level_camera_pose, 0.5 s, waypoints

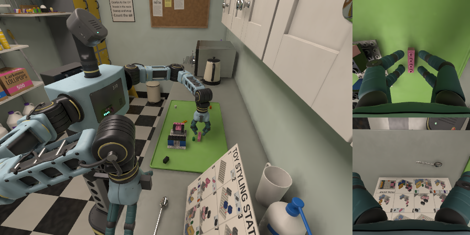R -105 414 223, 0 100 0, 12 0 99, 112, tips 19 -95 113, 19 94 113, -19 94 113, -19 -94 113. L 134 588 751, -1 100 0, 98 0 -19, 26, tips 19 21 131, 19 -21 131, -19 -21 131, -19 22 131. Base. Camera 636, 0 55 83, 100 0 0
R474603306500600500512500599112t500500500i500500500m500500500r500500500 L533647438499600500598500481026t500500500i500500500m500500500r500500500 B500500500

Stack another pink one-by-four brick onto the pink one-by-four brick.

L533652438500600500598500480026
